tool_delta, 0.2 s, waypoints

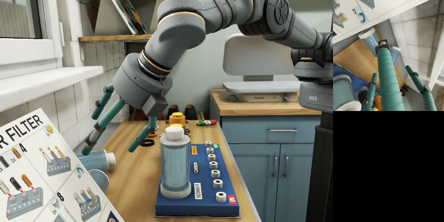R -141 198 565, -56 77 30, -83 -50 -25, 115. Base. Camera 1207, -1 24 97, 100 3 0

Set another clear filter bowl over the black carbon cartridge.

R504496510492506426500 B500500500
